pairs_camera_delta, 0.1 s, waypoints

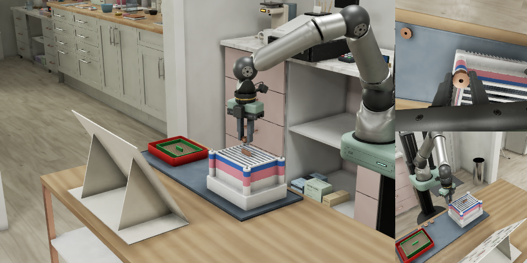R 153 19 1820, 3 94 33, 76 19 -62, 24. Base. Camera 771, -2 -94 -33

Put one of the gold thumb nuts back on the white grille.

position x=-1 y=-1 z=-1 rotation rx=+0.0 ry=+2.3 rz=+0.8 grip=-24 | base forward=+0 left=+0 turn_left=+0.0
